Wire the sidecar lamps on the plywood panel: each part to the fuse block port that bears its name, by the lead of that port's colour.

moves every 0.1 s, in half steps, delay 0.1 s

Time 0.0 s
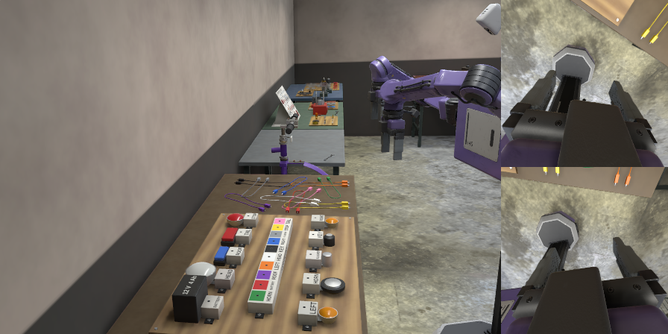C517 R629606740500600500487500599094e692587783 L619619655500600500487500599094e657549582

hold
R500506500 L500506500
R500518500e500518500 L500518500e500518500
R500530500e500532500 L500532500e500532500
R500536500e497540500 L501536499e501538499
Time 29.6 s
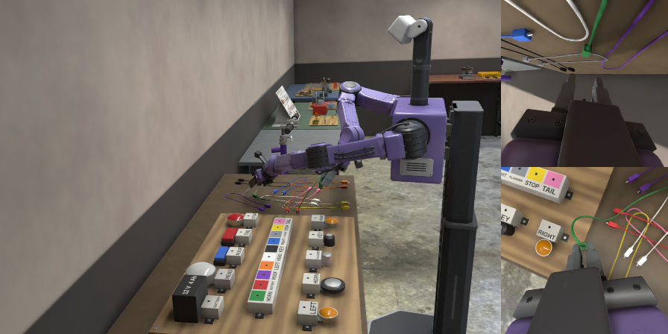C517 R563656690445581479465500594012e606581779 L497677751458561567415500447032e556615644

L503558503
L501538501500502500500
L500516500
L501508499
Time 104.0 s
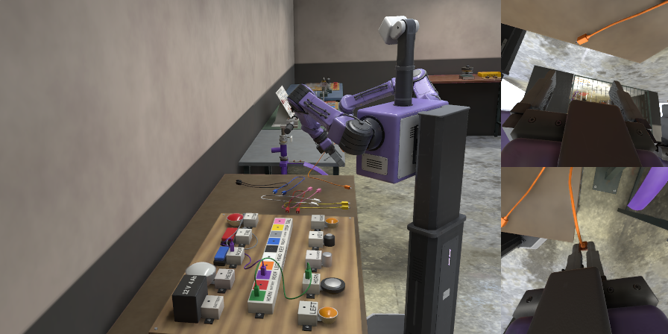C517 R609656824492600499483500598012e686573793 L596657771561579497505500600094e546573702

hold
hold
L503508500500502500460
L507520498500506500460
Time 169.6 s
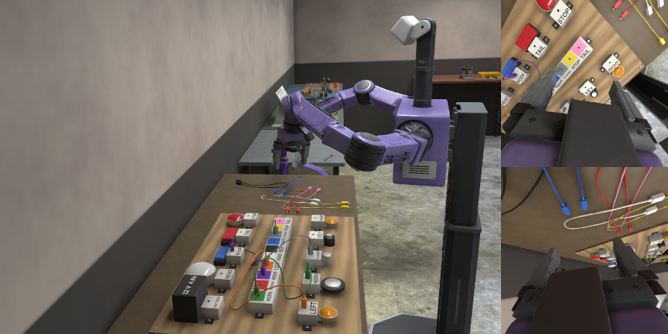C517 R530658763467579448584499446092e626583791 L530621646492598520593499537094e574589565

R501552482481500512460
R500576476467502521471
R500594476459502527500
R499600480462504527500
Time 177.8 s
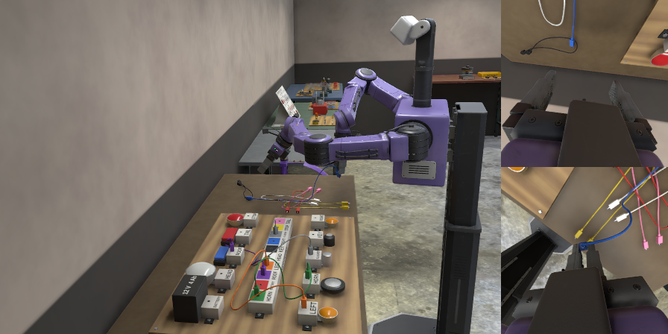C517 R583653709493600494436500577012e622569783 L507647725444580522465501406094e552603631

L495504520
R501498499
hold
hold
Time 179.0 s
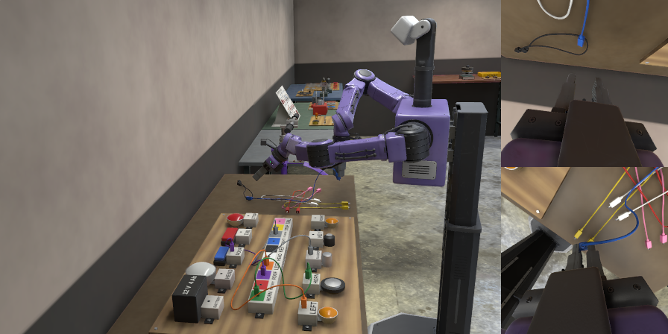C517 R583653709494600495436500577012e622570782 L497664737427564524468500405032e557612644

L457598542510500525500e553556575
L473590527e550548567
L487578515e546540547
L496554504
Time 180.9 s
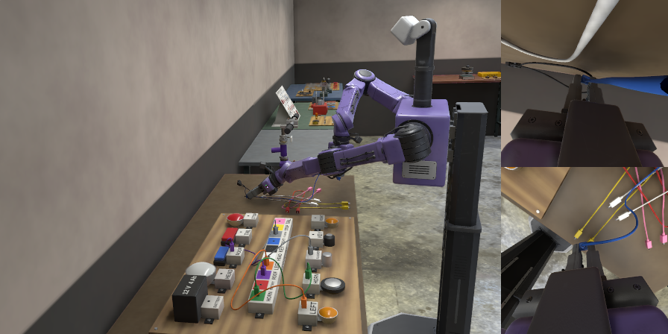C517 R583653709494600495436500577012e621569782 L490680743421554530465501406014e565621654

R493492480 L501374490513514504500e441442416
R490488475499500501500 L505364477515512498500e446438405
R486484465497500503500 L512374446517506491500e449438389
R484482458496500504500 L516398414515500481500e460446372
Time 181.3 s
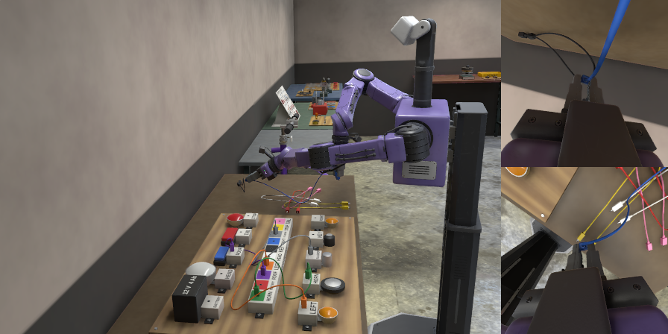C517 R581651705493600494436500577012e619568779 L491658739424551540458509410014e555610638

R479478449495502506500 L523430380511490470500e471456365
R475476442493502507500 L524456360507484460500e484460366
R470470435492502512500 L527472349502478456500e495464374
R468468431489502515500 L530480349499476453500e506470384
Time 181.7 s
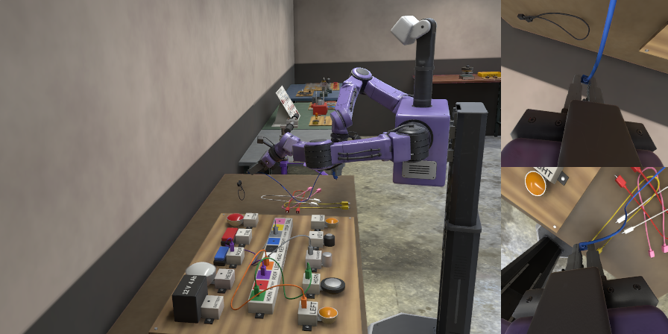C517 R577647695489599491437500578012e615567773 L495648716433564538469522408014e551603614

R464464424487504518500 L530482349496472453500e514470389
R461462418485504519500 L531482350495472452500e521470397
R458460413484504521500e484490470 L531482347495472452500e526470402
R454458407483504522500e479490449 L532480348495472452500e534472406
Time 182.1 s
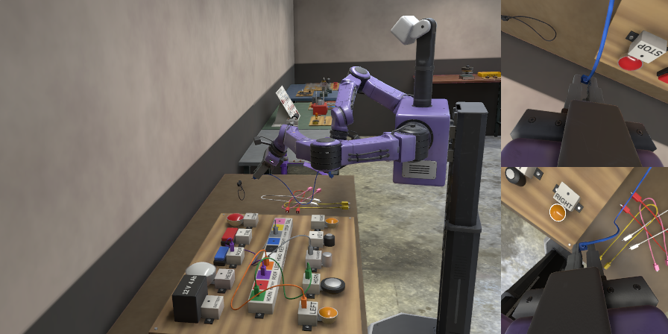C517 R570641680478596483439500579012e611564765 L501644689448581527491526404014e554598595

R454462404483504522500e479494443 L532480348496470451500e540476409
R452468405483504522500e477494439 L534478353499468450500e544480416
R454492417484504521500e476506446 L534478353502468450500e547486416
R453520436485504519500e475516456 L535478354505468450500
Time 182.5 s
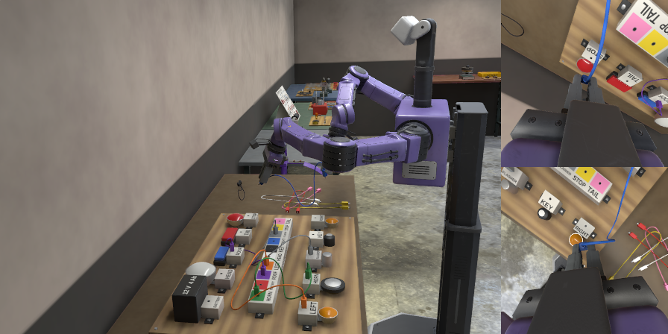C517 R561635664465590475441500581012e606563754 L507640663469593519516525404014e562594578

R464546465488504516500e478524474 L534476355509468449500
R473558489491502513500e481528491 L534476358512466448500
R483564506 L534474358516466450500
R488562510496500504500 L534474358516466453500
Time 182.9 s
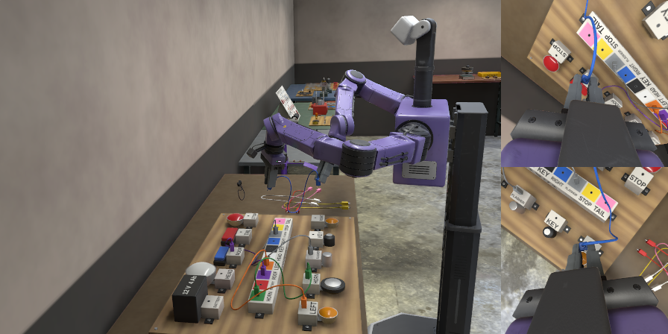C517 R555644659457585470442500582012e603568751 L513636637494597522542522412014e573594565

R492558509 L533478354518466457500
R495554506 L528492356515466460500
R496548504e489526498 L518536382508468459500
R496540504e490526499 L506582419502474453500
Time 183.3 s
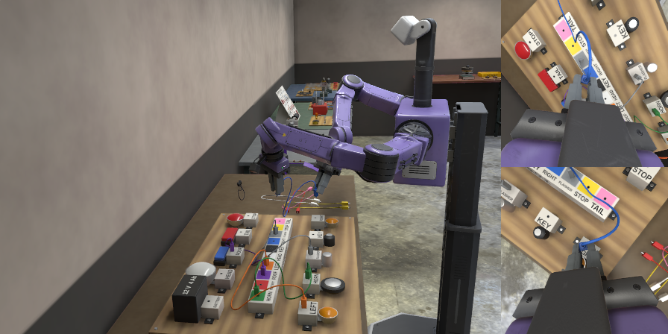C517 R554654660457585469442500582012e601572750 L518635612513594532564517425014e584595556

R496532504 L496618466502480453500
R496526504 L490626496505482459500
R499518501 L492602512509484473500
R501512501 L498570509509488484500
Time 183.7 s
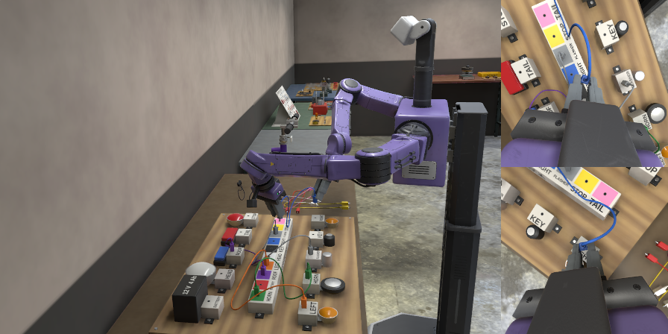C517 R553660661457585469443501582012e599576750 L516655609534587537574500433014e577598561

L500532503507492495500
L501512501
hold
hold
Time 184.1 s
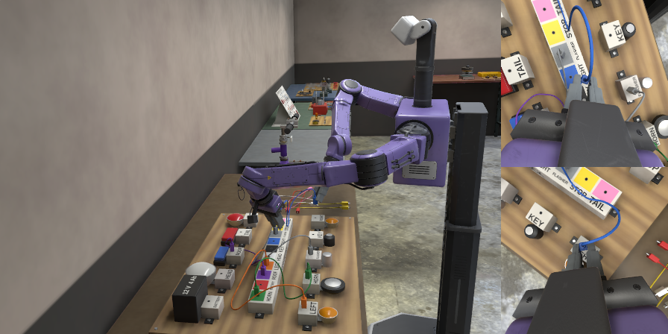C517 R554660661457585469443500582012e599576750 L517660609534585541577500436014e577599562

hold
L500514500
L501528501
L501542501
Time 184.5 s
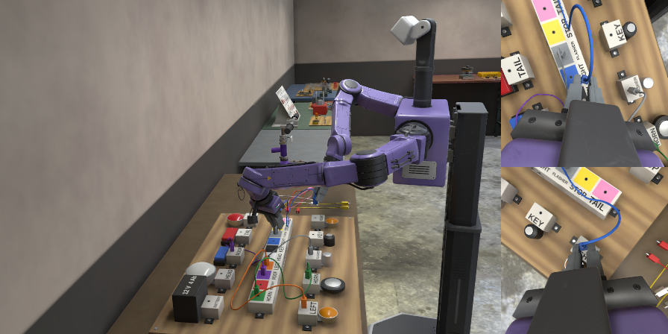C517 R554660661457585469442500582012e599576750 L517662610534585541577500436014e576600562

R500502500 L500546500
R500514500 L501540499
R500530500 L499532501
R500544500 L489516509500500500500e489512512
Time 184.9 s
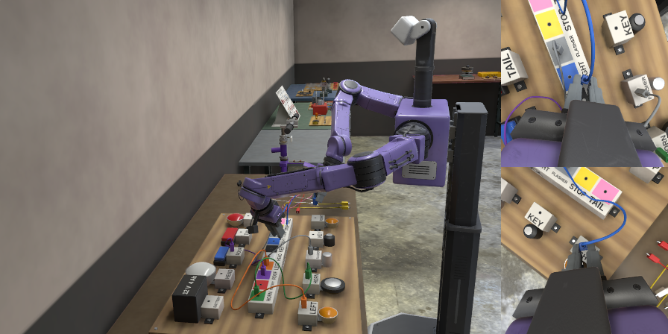C517 R554662661457585469443500582012e599577749 L517669610534585541577500436014e575601563

R500548500 L477508520
R500542503 L471502525
R500532503 L473500524
R501518501 L484498515
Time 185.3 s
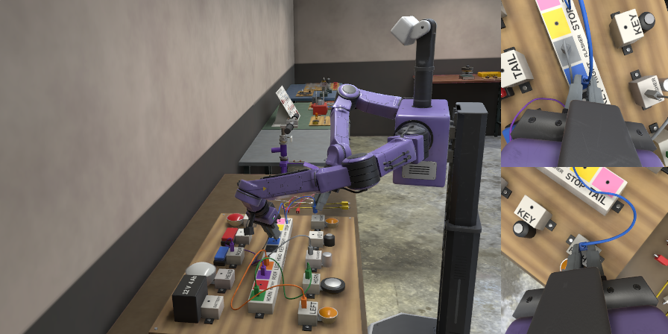C517 R554670661457585469442500582012e597581748 L512670613534585541577500436013e571603567

L493498507
hold
hold
hold
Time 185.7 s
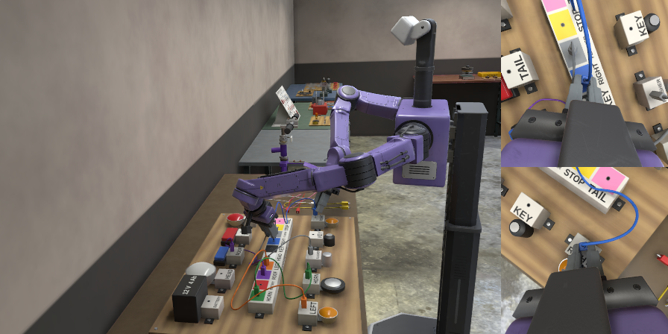C517 R554671661457585469443500582012e597582748 L511670614534585541577500436012e570603568

R499508501 L499508501
R499516501 L499516501
R500518500 L500516500
hold
hold
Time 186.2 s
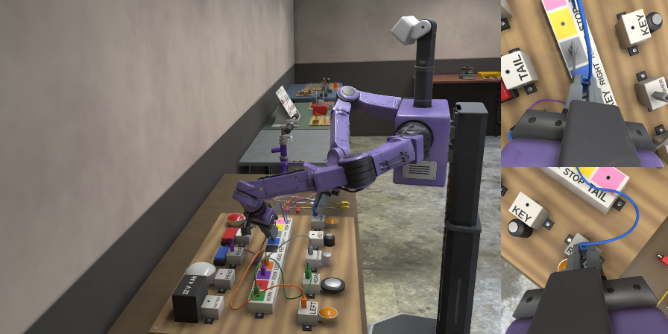C517 R554672661456584469443500582012e597583748 L511671614534585541577501436012e570603568

hold
L499518499
L499528499
L500538497
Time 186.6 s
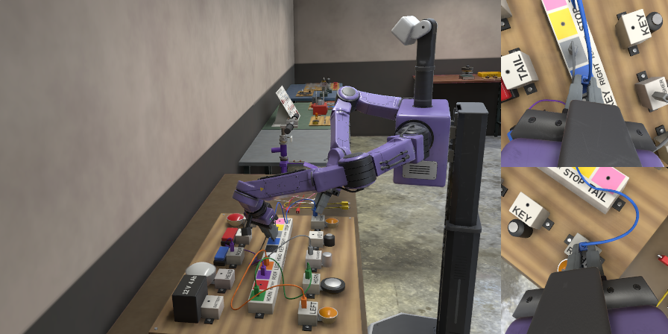C517 R554672661455584469443500582012e597583748 L511672614534584542577501436012e569604569

L499544499
L499544499
hold
R499510499501500496500
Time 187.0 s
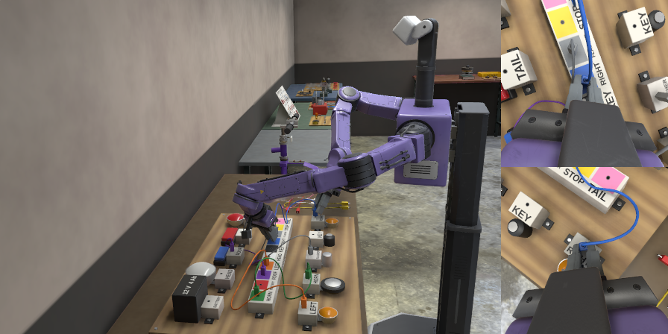C517 R554672661455584469443500582012e596583748 L511673614535584543577501436012e569604570

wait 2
R499520499 L500530497
R499530499e496520499 L499522499
R500540500 L499516499
R500546500 L499510499
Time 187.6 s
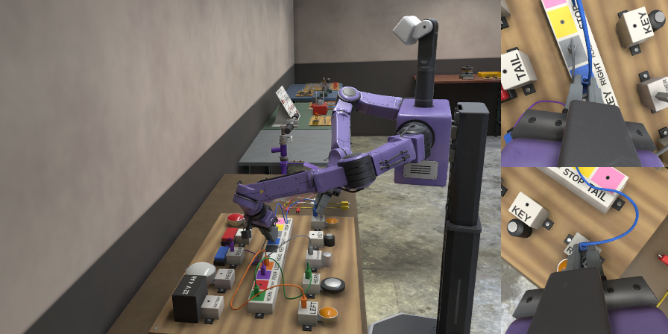C517 R554673661454583469443500582012e596585748 L511673614534584542577501436012e569604569

R500546500
hold
R494504497500500500500 L494504497500500500500
R494504497500500500500
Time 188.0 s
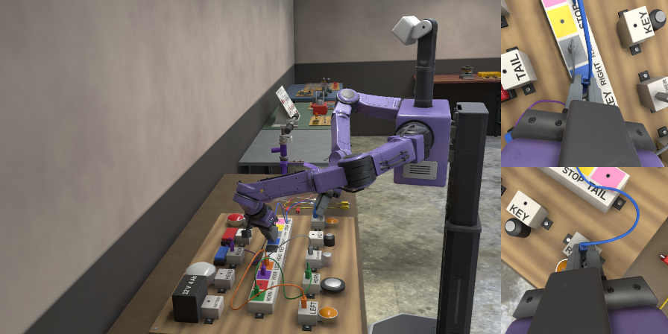C517 R554674661454583468443500582012e596586749 L511673614534585541577501436012e569604569

hold
hold
hold
R494502497
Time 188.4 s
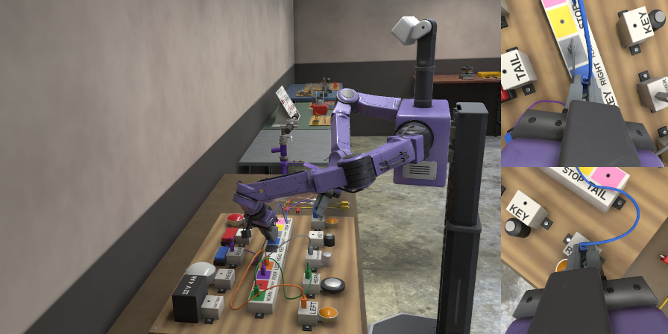C517 R554674661454583468443500582012e596585748 L511673614534584542577501436012e569604569

hold
R494500497 L494502497
hold
R494498497
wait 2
R494502497
R496504499499500501520 L496504499499500501520
hold
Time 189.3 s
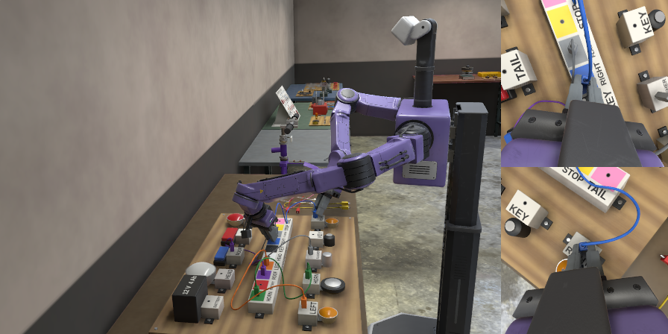C517 R554674661454583468443500582024e596585748 L511673614534584541577500436021e569604569

R496504499
hold
R501496501 L500496500
R504480501497498503500 L500486500
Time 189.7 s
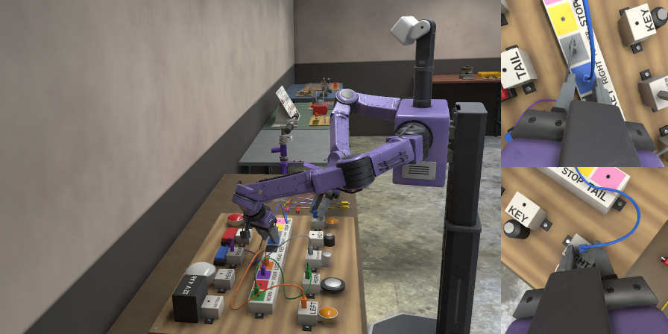C517 R553674661454583468443500582032e596585748 L511674614534585541577500436032e569604569

R506456503497498506500 L497472497503498500500
R509418505493494510500 L495438493
R513386509492492515500e531442549 L491402489500500500500
R517368523494492519500e543432560 L486372501499504504500
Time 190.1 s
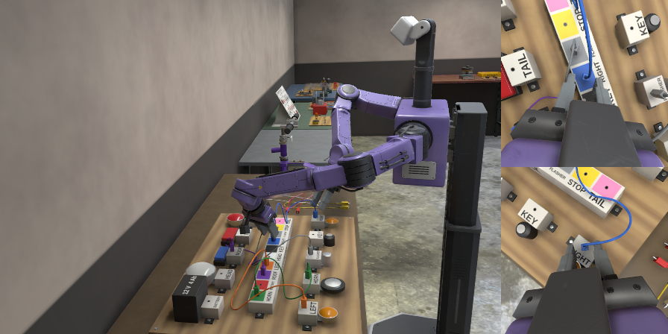C517 R554662662451579464440499580032e599578754 L510664613534584542577501436032e570601568

R520372540502492521500e552426558 L480368519498508509500
R518398573518494522500 L472406564498520520500
R516426598536494519500 L467456599497534533500
R513454617550496513500 L466498621496546543500
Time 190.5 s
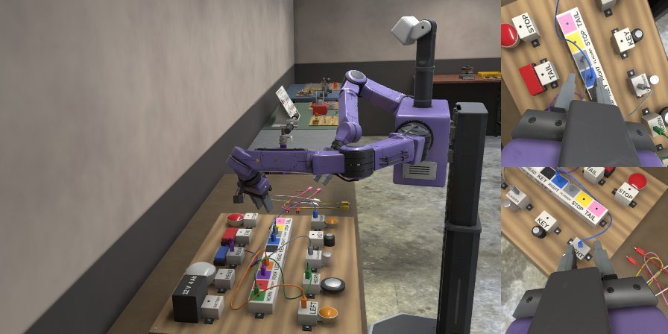C517 R558642673442575468438485577032e610564763 L505646621529588538569508428032e567596571

R514470621558496507500e561426513 L467512616497550548500
R516478622561496499500e557440509 L468518609497552551500e473508535
R519480622561496493500e553450510 L470518605495552553500e476512535
R519480625556498483500e553462516 L470518605497554554500
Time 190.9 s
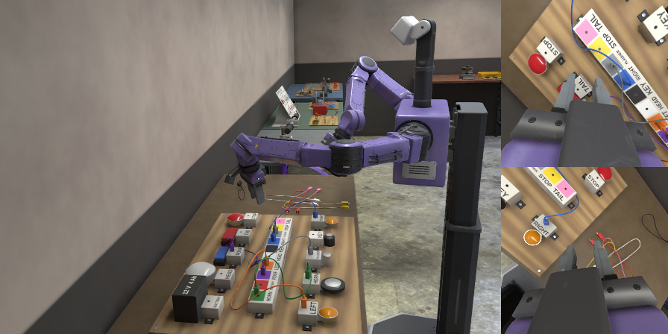C517 R561637694441581493436459565032e621553766 L499648642511595529539523411032e562596578

R520480629550502475500e551474524 L468518606497554554500
R523480632539504466500e550490540 L468518606497554554500
R526480632529506459500e549500550 L468516609497554554500
R527478630516506455500e551514560 L470516610497554554500
